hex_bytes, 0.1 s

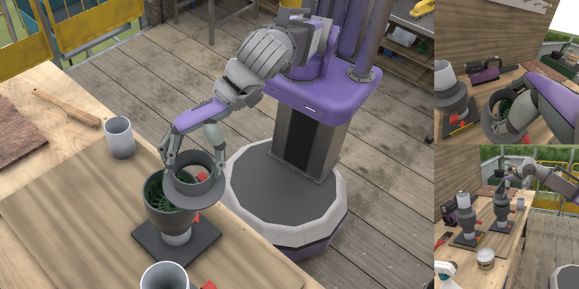R -40 581 454, -2 87 -49, -100 0 5, 69, tips 15 6 123, 22 91 122, 3 89 123, -12 86 120, -28 87 105. Base. Camera 1779, 0 75 66, 100 0 0

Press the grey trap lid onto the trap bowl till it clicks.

79D8938278008008006A4800800800800800800800800800800800800800800800800800800
